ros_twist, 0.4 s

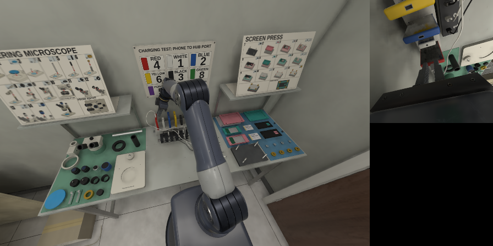R 647 183 183, 0 40 -92, -100 -1 0, 16. Base. Head -12 48. Camera 19 137 762, 65 -14 -74, -21 -98 0

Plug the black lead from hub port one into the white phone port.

twist: {linear: {x: -0.101, y: -0.044, z: 0.035}, angular: {x: -0.46, y: 0.11, z: -0.12}}
gripper: {position: 0.016}
cmd_vel: {linear: {x: 0.000, y: 0.000}, angular: {z: 0.000}}
head: {pan: 0.00, tilt: 0.00}
